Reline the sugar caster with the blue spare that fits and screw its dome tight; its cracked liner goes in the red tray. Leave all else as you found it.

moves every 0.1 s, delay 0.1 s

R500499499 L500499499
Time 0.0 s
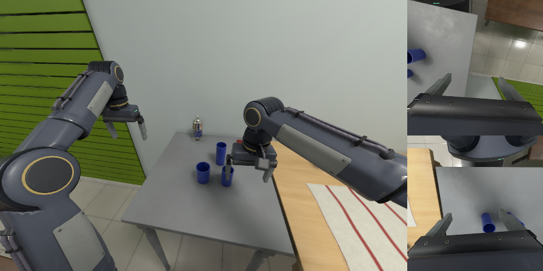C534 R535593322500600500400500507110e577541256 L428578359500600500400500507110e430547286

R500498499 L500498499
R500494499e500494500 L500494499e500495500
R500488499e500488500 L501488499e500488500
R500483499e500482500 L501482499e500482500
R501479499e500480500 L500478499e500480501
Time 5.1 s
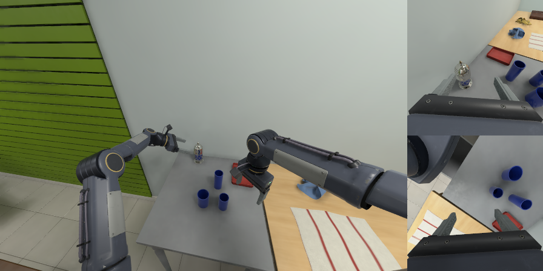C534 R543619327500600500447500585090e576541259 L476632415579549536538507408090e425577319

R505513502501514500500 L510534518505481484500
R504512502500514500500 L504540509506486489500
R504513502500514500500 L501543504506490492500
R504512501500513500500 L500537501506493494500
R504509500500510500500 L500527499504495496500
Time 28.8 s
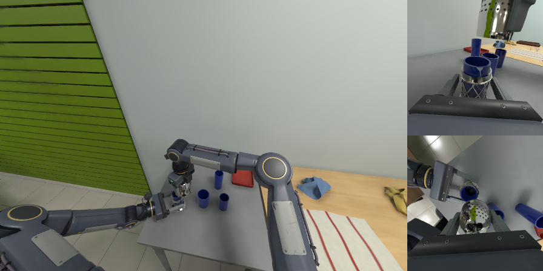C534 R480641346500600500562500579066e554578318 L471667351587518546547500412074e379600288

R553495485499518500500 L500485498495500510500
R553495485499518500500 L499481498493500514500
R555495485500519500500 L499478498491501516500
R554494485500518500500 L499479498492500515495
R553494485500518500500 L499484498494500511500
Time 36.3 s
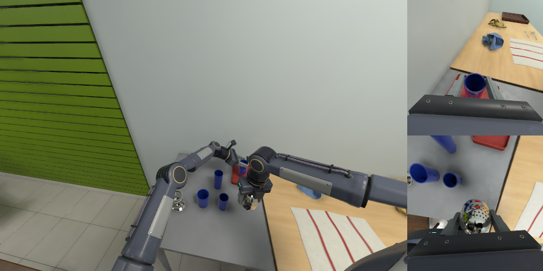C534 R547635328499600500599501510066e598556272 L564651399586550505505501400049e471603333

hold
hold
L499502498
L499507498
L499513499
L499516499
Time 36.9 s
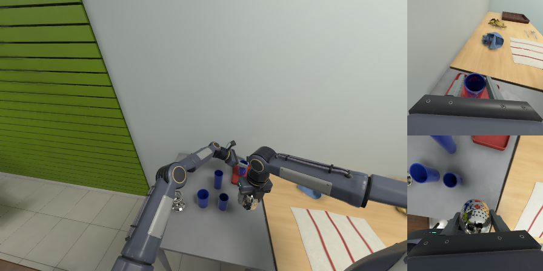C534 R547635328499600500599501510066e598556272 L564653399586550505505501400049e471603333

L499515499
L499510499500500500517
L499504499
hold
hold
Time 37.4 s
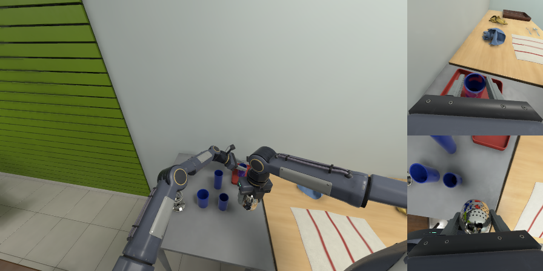C534 R547635328499600500599501510066e598556272 L564659399586550505505501400049e471608334

hold
hold
hold
hold
L499492499500500500518
L499482499
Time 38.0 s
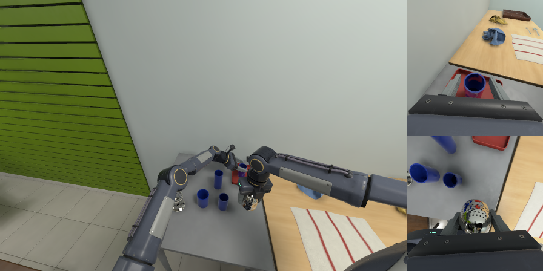C534 R547635328499600500599501510066e598556272 L564659399586550505505500400066e471608334

L499469498
L499460497
L496457495500501501500
L491460490500501502500
L483470482500502504500
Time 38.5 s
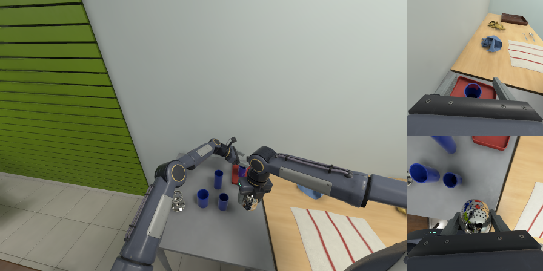C534 R547635328499600500599501510066e598556272 L564644398586551504505500400084e470598332

L477478474500503507500
L470487466500503509500
L465492459500504510500
L461496456500505511500
L460498455500505512500e473464476
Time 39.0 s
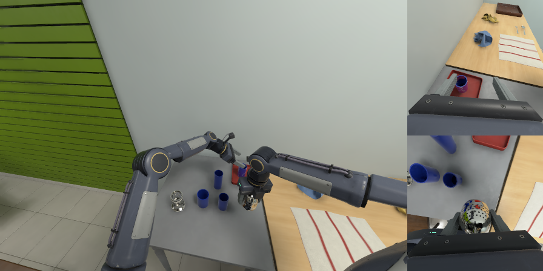C534 R547635328499600500599501510066e598556272 L551633384579561501500501400084e458576324

L461500456500505512500
L460502456500505511500
L463509458499504508500
L466517461499503506500
L471524467
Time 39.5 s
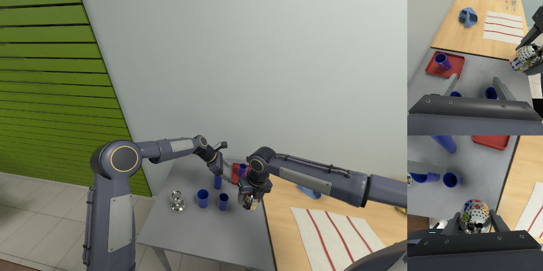C534 R547636329499600500599501510066e598556273 L531635362567574495492500400084e445560310

L476527471500501502500
L483521479
L490512487
L495505494
L497502497
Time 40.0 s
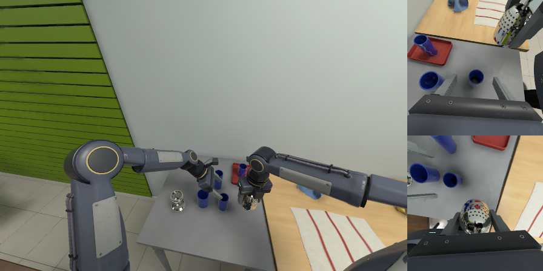C534 R547636329499600500599501510066e598556273 L521646349564577494491500400084e438557306

hold
hold
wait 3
L500500500
hold
L500500499
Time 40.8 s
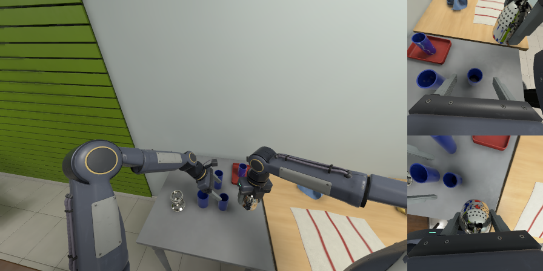C534 R547636329499600500599501510066e598556273 L520647349564577494491500400084e438557306

hold
hold
L502503499500500500495
L504508498
L508516498
L511522497
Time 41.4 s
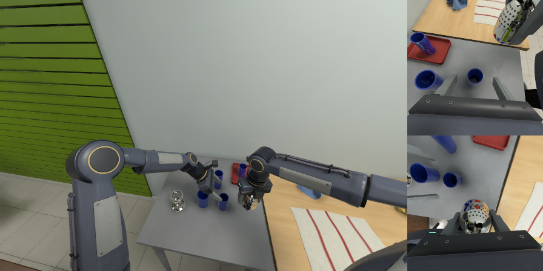C534 R547636329499600500599501510066e598556273 L521648349564577494491500400084e438558307

L512524497501500499495
L511522497501500499495
L508516498500500500495
L505510499500500500495
L502504499501500500495
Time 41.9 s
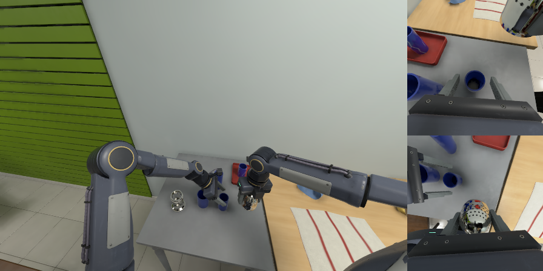C534 R547636329499600500599501510066e598556273 L527660348564576494491500400071e442564314

L500501499501500500495
L500499499500500500495
L500499499500500500495
L500499499500500500495
L499499499500500500495
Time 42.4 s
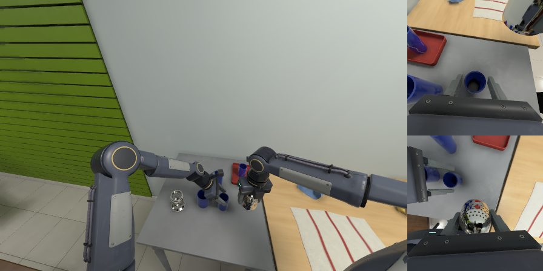C534 R547636329499600500599501510066e598556273 L528661348564576494491500400059e443565315

L499499499500500500495
L499499499500500500495
L500500499500500500495
L500500499500500500495
hold
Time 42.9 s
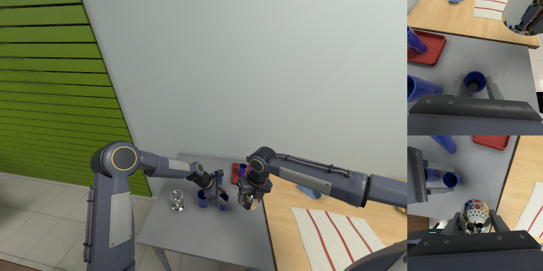C534 R547636329499600500599501510066e598556273 L527661348564577494491500400049e443565314

L499500499500500500495
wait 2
L498493499
L496485499500500500504
L493472499
L490461499
L487455500500499500500
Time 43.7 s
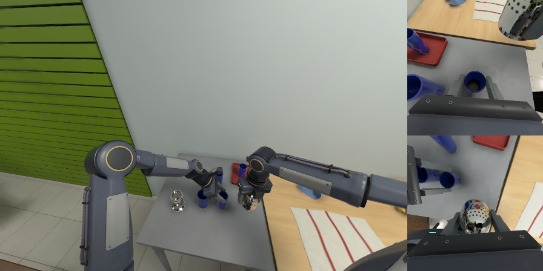C534 R547636329499600500599501510066e598556273 L526655347564576494491500400049e442561311

L485456500
L479462500500496500500
L471470500500493500500
L461479501500489500500
L453487502500486499500
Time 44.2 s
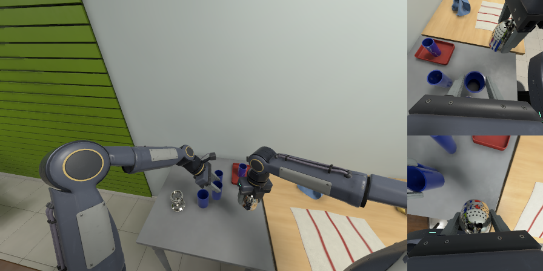C534 R547636329499600500599501510066e598556273 L516635348564577498496500400049e435551296

L449493501500484499500
L448495501500484500500
L447496502500483501500
L447496502500483500500
R500499499 L447496502500483500500
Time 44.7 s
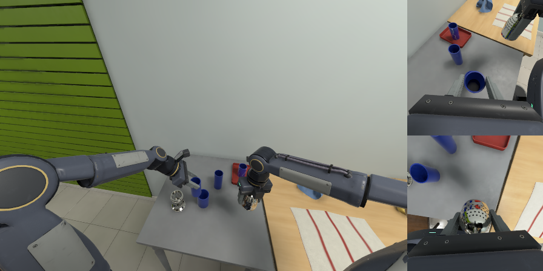C534 R547636329499600500599501510066e598556273 L490631349563576516525500403049e426546278

L449497502500484500500
L464505501500489501500
L478512500500494501500
L491514500500497500500
L498510500500499500500
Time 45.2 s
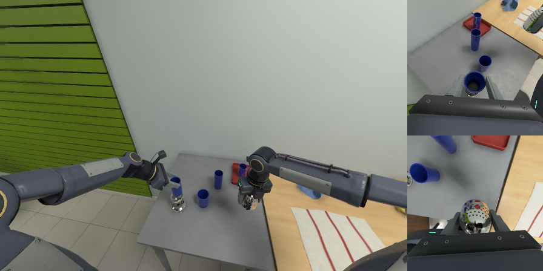C534 R547636329499600500599501510066e599556273 L469633350557576530546500411049e423544269

L500506499
hold
L500500499
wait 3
L500500499
L501501499
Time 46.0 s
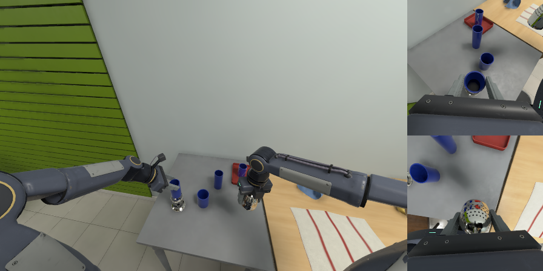C534 R547636329499600500599501510066e598556273 L468636350557577530547500412049e423544270

L501503499
L501504498
L500505498
L500504499
L500503500
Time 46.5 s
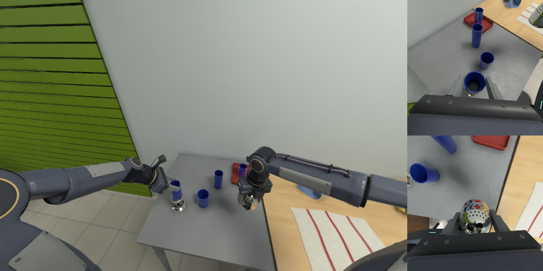C534 R547636329499600500599501510066e598556273 L469638350557577530547500412049e422545272

L500501499
hold
hold
hold
L500504499
L500510499
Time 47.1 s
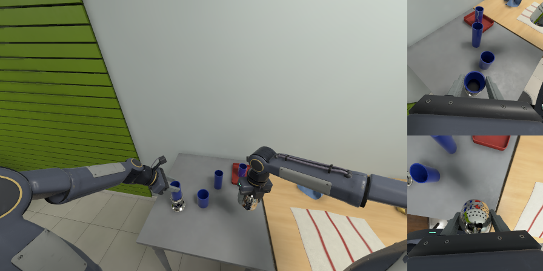C534 R547636329499600500599501510066e598556273 L468639350557577530547500412049e422545272

L500518499
L500524499e492510519
L500527499
L499525499500500499500
L500518499
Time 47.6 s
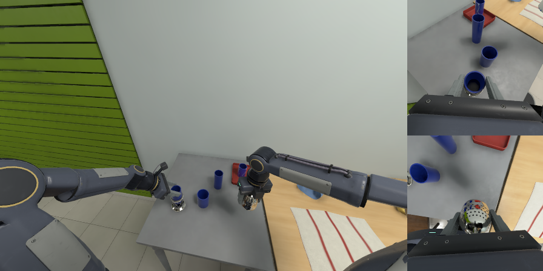C534 R547636329499600500599501510066e599556273 L468649350557576530547500412049e419548280

L500511499
L500505499
L500502499500500500525
hold
hold
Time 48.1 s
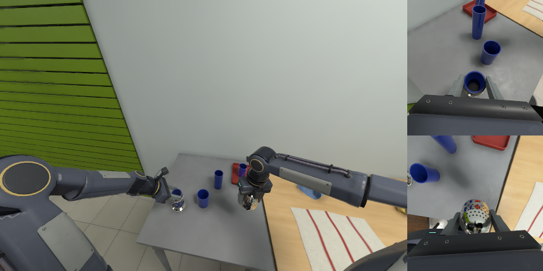C534 R547636329499600500599501510066e598556273 L468655350557576530547500412049e418551284

hold
hold
hold
hold
hold
R493500501500498500500 L501501499501500498500
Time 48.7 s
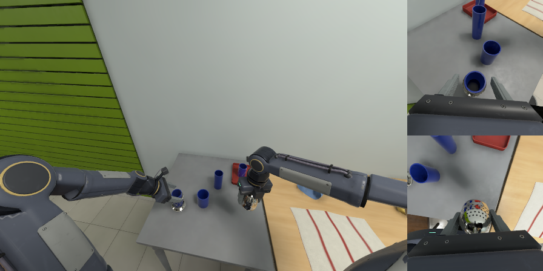C534 R547636329499600500599501510066e598556273 L468655350557576530547500412074e418551284

R484501503500494500500 L501503499502500496500
R469502507500489500500 L501506500504500491500
R458503510500486500500 L501508500506500488500
R450504512500483500500 L501510500508500486500
R448504512501482500500 L502509500508500485500
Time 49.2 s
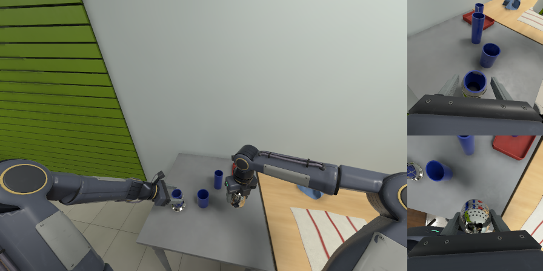C534 R533637332499600499596501527066e596560284 L469658351567566535547499411074e410556287

R448503512501482500500 L502508500508500484500
R447503512501482500500 L502509500509500484500
R449504512500483500500e463520538 L501509500509500485500
R449504512500483500500 L501508500508500486500
R448504513500482501500 L501508500508500486500
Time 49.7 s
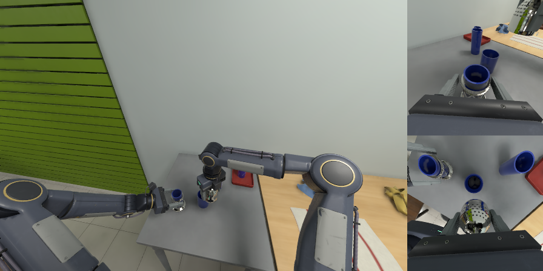C534 R506639339500600499583500556066e579569306 L470663351582539543546500411074e392576290

R448504513501482501500 L501508500508500486500
R449504513501482500500 L501506499506500489500
R450504512501482500500 L501503499504500493495
R450504511501482501500 L502501498
R455506511501484501500 L502500499501500499500
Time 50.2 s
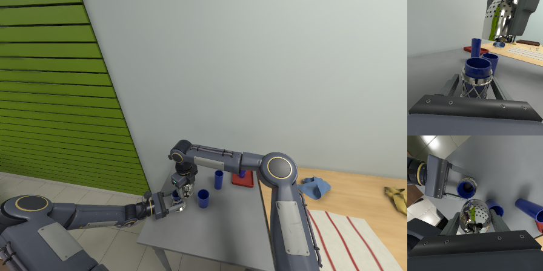C534 R479642346501600499560500580066e554578318 L470667351587518546547500411074e383594292

R470511507500489500500 L501500499
R486517504501495500500e485517506 L500500499500500500495
R496519501501498501500e497514506 L501499499500500500495
R500519500 L502499499500500500495
R501515499 L501499499500500500495
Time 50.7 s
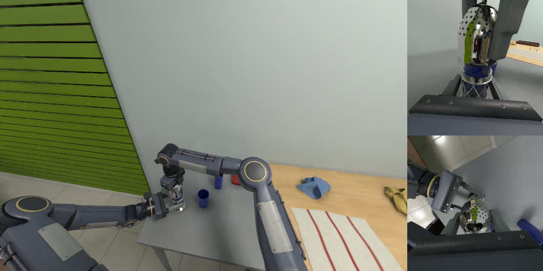C534 R467650349500600500548500588066e541586321 L471667351587518546547500411061e383595292

R501510499 L500499499500500500495
R501504499 L500499499500500500495
R501501499 L501499499500500500495
hold
L501499499500500500495
hold
R501499499
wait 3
L502499499
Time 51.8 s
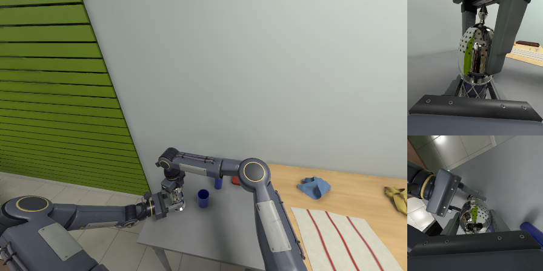C534 R467654349500600500549500587066e541588322 L471667351587518546547500411057e383595292

hold
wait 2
R502500499
hold
R502501500
R502502499
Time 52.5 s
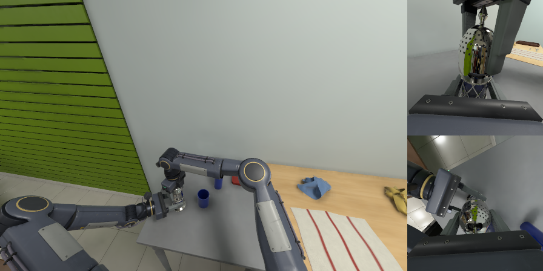C534 R468654349500600500549500587066e541588322 L471667351587518546547500412057e383595292

R501502499
R501501499
hold
R501500499
hold
hold
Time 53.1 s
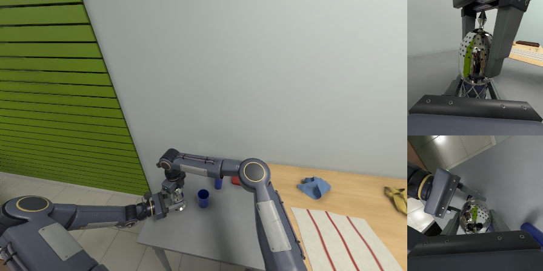C534 R468655349500600500549500587066e541589322 L471667351587518546547500412057e383595292

R501500499
R501501499
hold
R501500499500504500500
R501500499500523500500
R501500499500544500500
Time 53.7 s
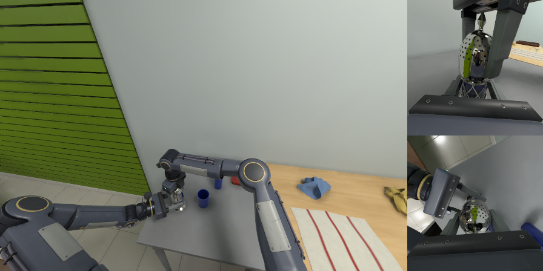C534 R468656349500600500550500587066e541589322 L471667351587518546547500411057e383595292

R501500499500555500500
R501500499500557500500e496494497
R501500499500557500500
R501500499500557500500 L501499499500500500504
R501500499500556500500
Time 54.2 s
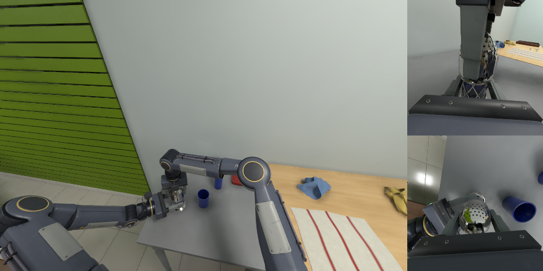C534 R468656349500600500599500513066e540585320 L471667351587518546547500412057e383595292

R501500499500557500500
R501500499500556500500
R501500499500557500500e494494495
R502500499500557500500
R502500499500557500500
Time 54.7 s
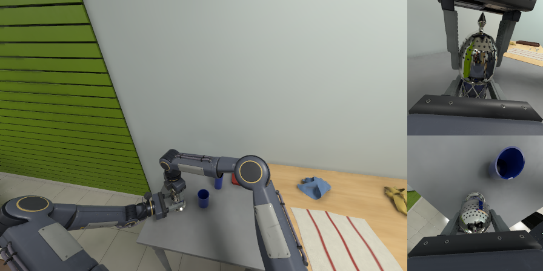C534 R468656349500600500562500422066e537579317 L471667351587518546547500412057e383595292

R502500498499557500500
R501500498499556499500
R501500498499556499500
R501500498500557500500e493494494
R502500498500556500500
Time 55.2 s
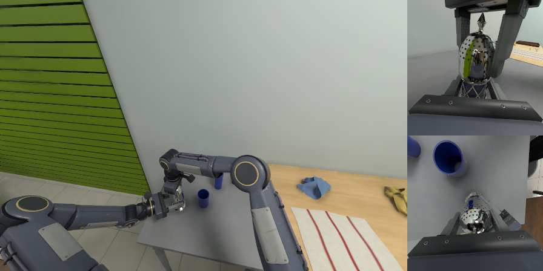C534 R468656349500600500465500406066e533574312 L471666351587518546547500412057e383595292

R501500498499557500500
R501500498499557500500
R501500498500556500500
R501500498500556500500
R501500498500557500500
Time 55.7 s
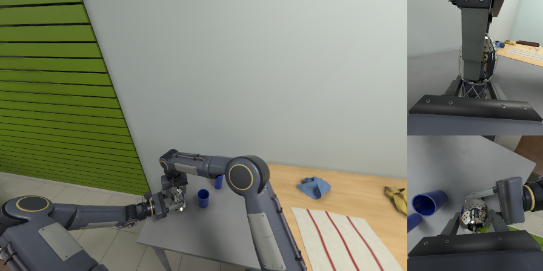C534 R468656349500600500402500481066e529570308 L471667351587518546547500411057e383595292

R501500498500557500500
R501500498500557500500e491496493
R500500498500557500500
R500500498500557500500
R500500498500557500500
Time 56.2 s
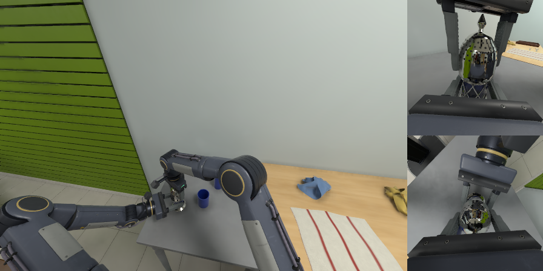C534 R468656349500600500433500574066e524567303 L471667351587518546547500411057e383595292

R500500498500556500500
R500500498500556500500
R500500498500555500500
R501500498500546500500
R501500499500533500511
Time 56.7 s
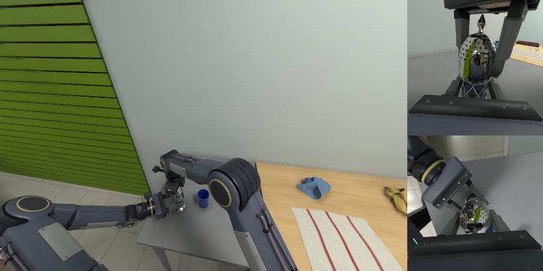C534 R468656349500600500528500596066e517565297 L471667351587518546546500411057e383595292

R501500499500517500500
R501500499500506500500
hold
hold
R501499499500500500500
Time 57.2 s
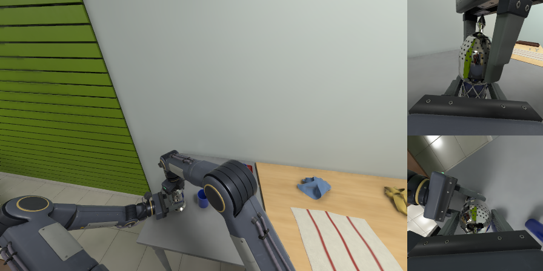C534 R468657349500600500556500583077e515565295 L471667351587518546547500411057e383595292

hold
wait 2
R501499500500477500500e507502508
R501499499500454500500
R501499499500443500500
R500500499500443500500
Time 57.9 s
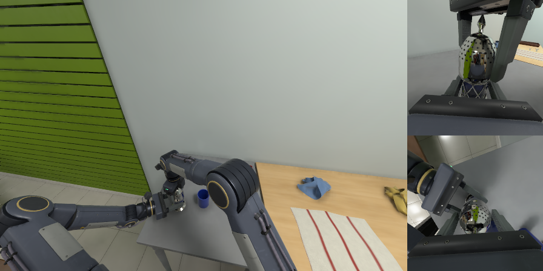C534 R468657349500600500529500596077e518566298 L471667351587518546547500412057e383595292

R500500499500443500500
R501499499500444501500
R501499499500444501500
R501499499500443500500e513507513
R501500498500443500500
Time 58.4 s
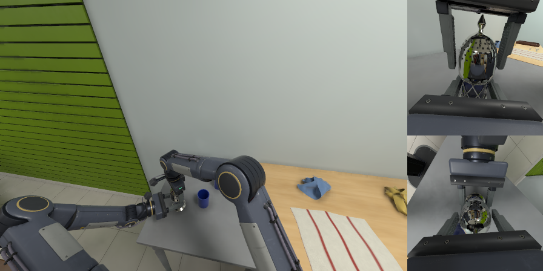C534 R468657349500600500433500574077e524567303 L471667351587518546547500412057e383595292

R501499499500443500500
R501499499500443500500
R501499499500443500500
R501499499500443500500
R501500499500444500500
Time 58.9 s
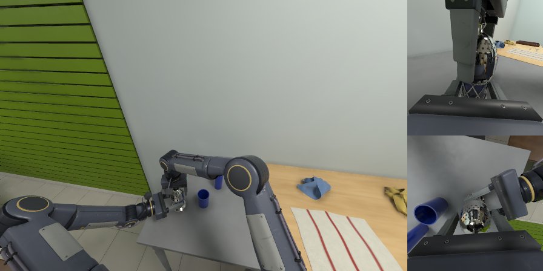C534 R468657349500600500402500479077e529571308 L471667351587518546547500412057e383595292

R501500499500444500500e509511511
R501500499500444500500
R501499499500445500500
R500499499500444501500
R501499499500444500500
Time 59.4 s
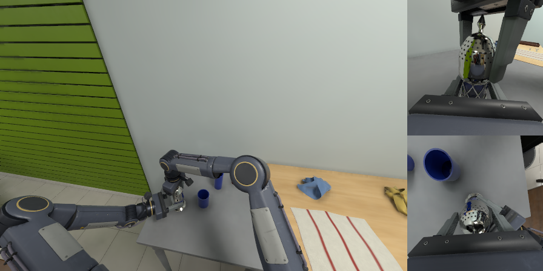C534 R468657349500600500466500406077e534575313 L471667351587518546547500412057e383595292

R501500499500444500500
R500499499500443500500e507512508
R501499499500444500500
R501499499500444501500
R501499499500443501500
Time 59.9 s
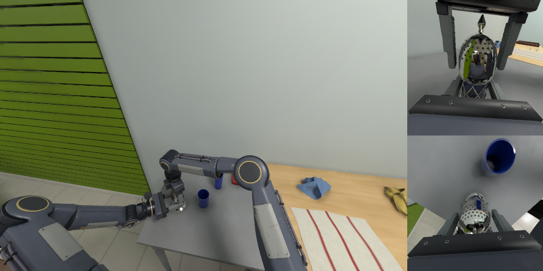C534 R468657349500600500563499422077e537580317 L471667351587518546547500412057e383595292

R501499499500443500500
R501500498501444500500e504512507
R501500499501444500500
R501499499500442501500
R501499499500444500500
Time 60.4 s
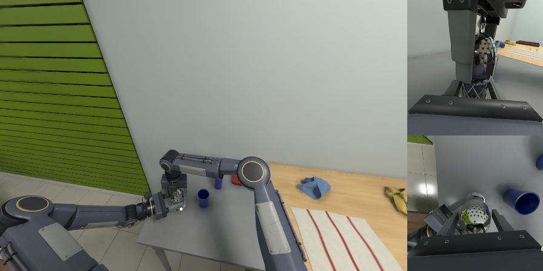C534 R468657349500600500599500514077e540585320 L471667351587518546547500412057e383595292

R501500499500445500500
R500499499500454500500e502511505
R501499499500467500500
R501500499500482500500
R501499499500494500500
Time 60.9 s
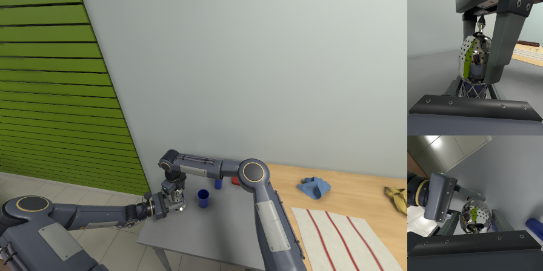C534 R468657349500600500554500584077e541590323 L471667351587518546547500412057e383595292

hold
R501499499500500501495
hold
R501499499500500500500
R500499498500500500495
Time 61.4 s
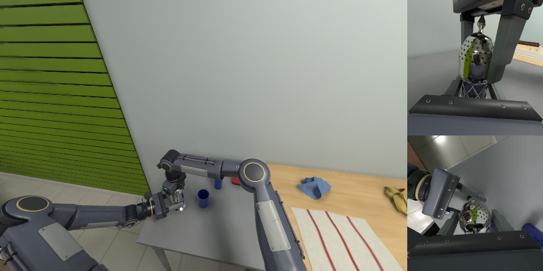C534 R468657349500600500549500587073e542590323 L471667351587518546547500412057e383595292

hold
R501499499500500500495
hold
hold
R501499498500500500495
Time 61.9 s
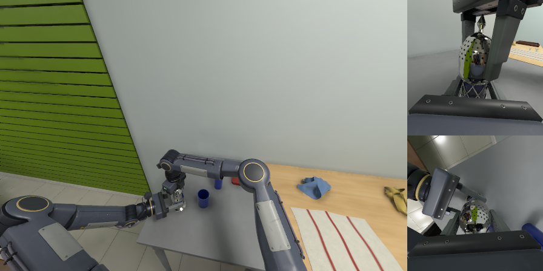C534 R468657349500600500549500587067e541590323 L471667351587518546547500411057e383595292

R501499499500500500495
R501499499500500500504
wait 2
R501499499500522500500
R501499499500543500500
R501499498500554500500
